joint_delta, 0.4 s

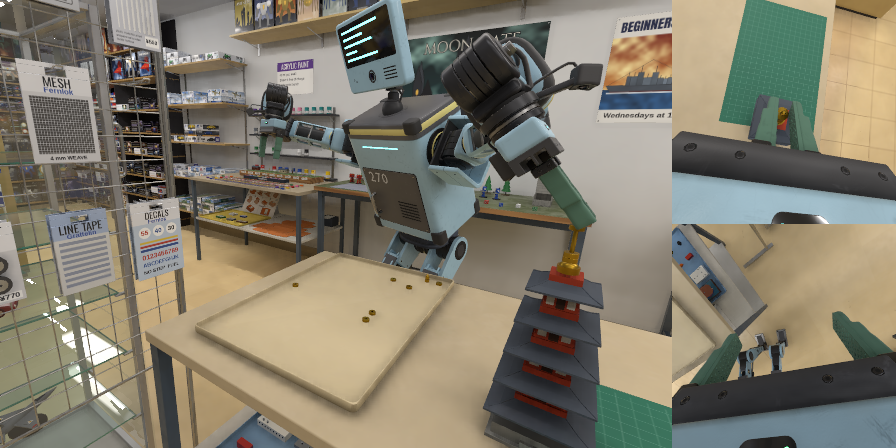R joints 132 60 -77 119 -79 104 -119, 438 -278 314, 17 0 -98, 0 -100 -1, 110. L joints 143 54 -121 46 68 -97 -87, 517 721 305, -21 60 -77, 95 32 0, 15. Torso joints 404. Base. Camera 976 865 386, -58 -78 -25, -81 59 3

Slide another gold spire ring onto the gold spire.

L491507503511499505511485 B500500500
